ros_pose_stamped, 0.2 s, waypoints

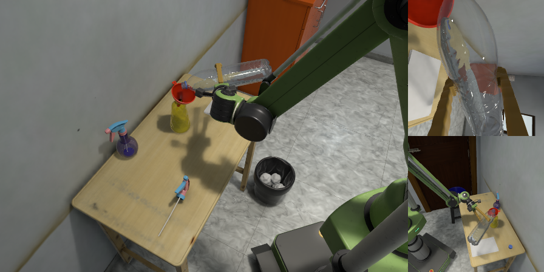R 681 341 236, 89 -26 -38, 40 2 92, 76. Camera -119 642 967, 60 -18 -78, -28 -96 0
pose: {position: {x: 0.6810, y: 0.3409, z: 0.2361}, orientation: {x: 0.629, y: 0.542, z: 0.305, w: 0.466}}
gripper: {position: 0.0756}

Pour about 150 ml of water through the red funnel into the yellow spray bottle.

pose: {position: {x: 0.6815, y: 0.3411, z: 0.2373}, orientation: {x: 0.627, y: 0.556, z: 0.283, w: 0.466}}
gripper: {position: 0.0671}
